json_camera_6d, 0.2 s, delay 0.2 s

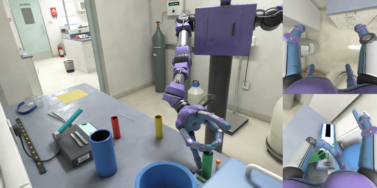R 236 181 634, 37 65 -67, -93 21 -30, 0, tips 0 -8 163, 121 0 175, 0 8 163, -140 0 161. L 720 -215 732, 1 99 -17, -99 3 12, 195, tips 0 110 179, 110 0 179, 0 -110 179, -110 0 179. Camera 587, -8 -91 -40
{"right": {"position": [0.236, 0.181, 0.634], "rotation": [0.056, -0.731, -0.680, -0.928, 0.213, -0.305], "gripper": 0.000, "thumb": [0.000, -0.008, 0.163], "index": [0.121, 0.000, 0.175], "middle": [0.000, 0.008, 0.163], "ring": [-0.140, 0.000, 0.161]}, "left": {"position": [0.720, -0.215, 0.732], "rotation": [-0.124, -0.168, -0.978, -0.992, 0.033, 0.120], "gripper": 0.195, "thumb": [0.000, 0.110, 0.179], "index": [0.110, 0.000, 0.179], "middle": [0.000, -0.110, 0.179], "ring": [-0.110, 0.000, 0.179]}}

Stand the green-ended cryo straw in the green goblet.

{"right": {"position": [0.235, 0.178, 0.634], "rotation": [0.056, -0.730, -0.681, -0.928, 0.213, -0.305], "gripper": 0.000, "thumb": [0.000, -0.007, 0.163], "index": [0.121, 0.000, 0.175], "middle": [0.000, 0.006, 0.162], "ring": [-0.140, 0.000, 0.161]}, "left": {"position": [0.720, -0.215, 0.732], "rotation": [-0.124, -0.168, -0.978, -0.992, 0.033, 0.120], "gripper": 0.195, "thumb": [0.000, 0.110, 0.179], "index": [0.110, 0.000, 0.179], "middle": [0.000, -0.110, 0.179], "ring": [-0.110, 0.000, 0.179]}}
